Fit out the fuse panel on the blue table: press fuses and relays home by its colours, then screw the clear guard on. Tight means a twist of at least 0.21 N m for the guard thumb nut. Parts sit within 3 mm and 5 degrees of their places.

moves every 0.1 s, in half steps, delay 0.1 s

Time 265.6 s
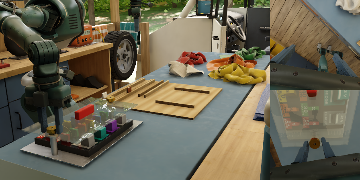C516 R439592460499600499597501477036e396517518 L501555730500600500495500400110e440484770

hold
R500502500500500502493
hold
R500500500500500500493
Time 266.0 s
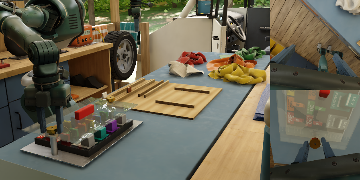C516 R439592460499600499599501489036e396517518 L501555730500600500495500400110e440484770

R500498500500502498493
hold
R500498500500500500493
R500498500500506500504
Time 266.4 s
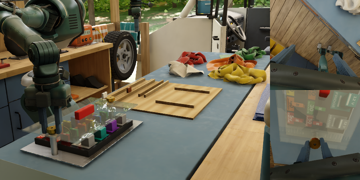C516 R439592460499600499599501488029e396517518 L502555730500600500495500400110e440484770

R500498500500544500500e498508498
R500498500500584500500
R500498500500604500500
R500498500500608500500
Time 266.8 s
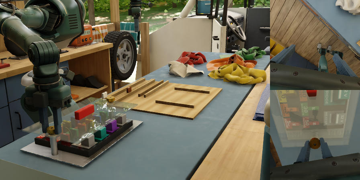C516 R439592460499600500591501460028e396518518 L502554730500600500495500400110e440484770

R502498500500610500500
R502498500500610500500
R502498498500610500500
R502498498498610500500
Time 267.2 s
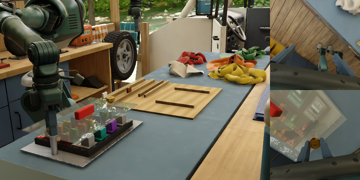C516 R439592460499600500536500407028e396517518 L501554730500600500495500400110e440484770

R502498498498610500500
R502498498498608500500
R502498498498610500500e498502500
R502498498498610500500
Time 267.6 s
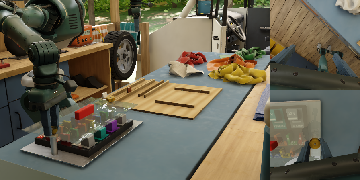C516 R439592460499600500460500408028e397516518 L501555730500600500495500400110e440484770

R502498498498610500500
R501500496498610500500
R501500496498610500500
R501500496498608500500
